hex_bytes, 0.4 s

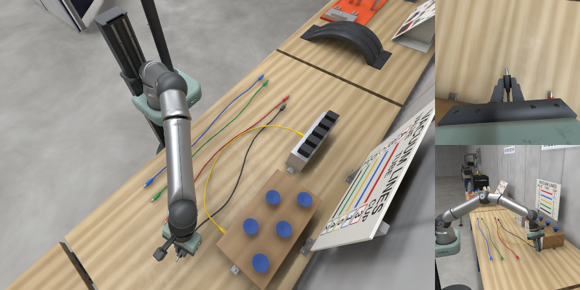R -159 750 47, -18 93 -34, -88 0 48, 16. Base. Camera 822, -5 86 51, 100 6 0

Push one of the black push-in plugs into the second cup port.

52371F63E9657ED474FFF800800800
